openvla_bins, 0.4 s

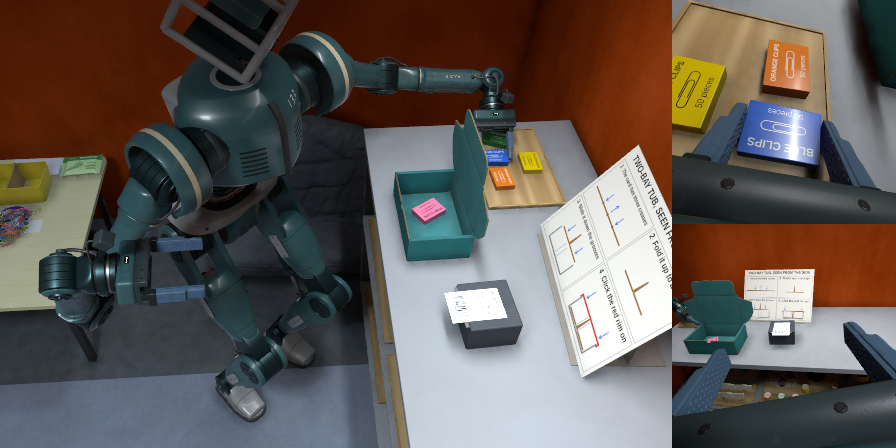R -228 70 1040, 98 -6 21, 20 59 -78, 110. L 427 -185 1714, 2 99 -12, -100 2 -1, 70. Base. Camera 1972, 0 -67 -74

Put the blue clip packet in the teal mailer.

128 128 128 128 128 128 255 125 117 116 128 128 128 149 128 128 128
